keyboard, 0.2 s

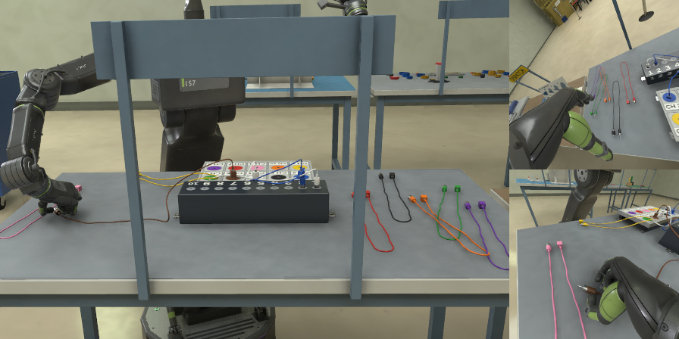R -527 522 1285, -31 86 40, 79 0 62, 14, tips 17 26 106, 17 68 107, 7 43 75, -10 40 66, -22 39 60. L 306 184 1534, 0 100 0, -38 0 93, 96, tips 15 12 123, 21 -106 124, 4 -106 125, -13 -107 122, -28 -104 102. Base. Camera 530, -1 31 95, 100 2 0

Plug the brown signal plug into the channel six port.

R> a1 f9 w2
